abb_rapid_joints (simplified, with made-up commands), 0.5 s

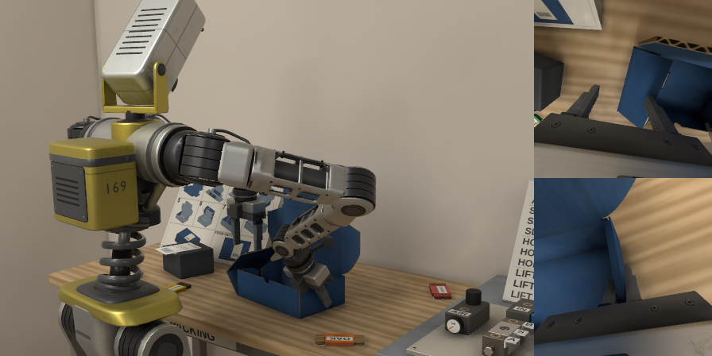R joints 74 35 -118 107 25 -62 104, 456 -144 25, 56 -2 -83, -4 -100 0, 9. L joints 90 32 -110 94 89 -71 59, 458 137 120, 0 0 -100, -4 -100 0, 80. Torso joints 475. Base. Camera -778 -1269 617, 67 72 -17, 73 -69 -2
T_ROB_R: MoveAbsJ [73.9,35.4,-118.0,106.9,24.7,-62.4,103.9], v10, fine, tool0;
T_ROB_R: g_MoveTo 9.4;
T_ROB_L: MoveAbsJ [90.4,32.4,-109.6,93.6,89.2,-70.5,59.1], v10, fine, tool0;
T_ROB_L: g_MoveTo 79.8;
Set_torso [475.3];
Set_base [0.0,0.0,0.0];

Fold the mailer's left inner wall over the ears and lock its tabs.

T_ROB_R: MoveAbsJ [73.0,35.4,-118.4,106.5,22.2,-62.2,104.9], v10, fine, tool0;
T_ROB_R: g_MoveTo 8.4;
T_ROB_L: MoveAbsJ [86.1,21.3,-110.2,86.8,87.5,-68.4,64.4], v150, fine, tool0;
T_ROB_L: g_MoveTo 85.2;
Set_torso [474.1];
